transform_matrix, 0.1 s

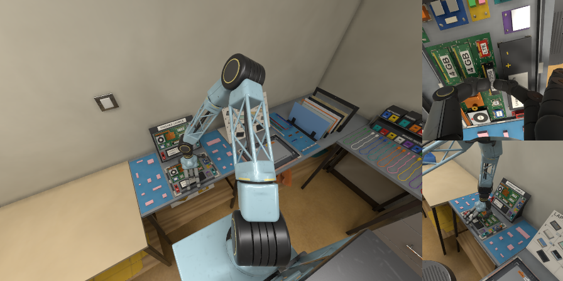R 595 29 16, -2 0 -100, -97 22 2, 3, tips 0 -16 158, 30 122 159, 0 11 160, -30 124 157. Base. Camera 12 169 934, 62 -30 -72, -44 -90 0
matrix: -0.222 -0.975 -0.019 0.595 -0.975 0.223 0.000 0.029 0.004 0.019 -1.000 0.016; gripper: 0.003; thumb: 0.000 -0.016 0.158; index: 0.030 0.122 0.159; middle: 0.000 0.011 0.160; ring: -0.030 0.124 0.157
base: 0.000 0.000 0.000

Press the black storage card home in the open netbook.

matrix: -0.221 -0.975 -0.019 0.594 -0.975 0.221 0.001 0.028 0.003 0.018 -1.000 0.011; gripper: 0.000; thumb: 0.000 -0.012 0.158; index: 0.030 0.125 0.156; middle: 0.000 0.007 0.160; ring: -0.030 0.124 0.158
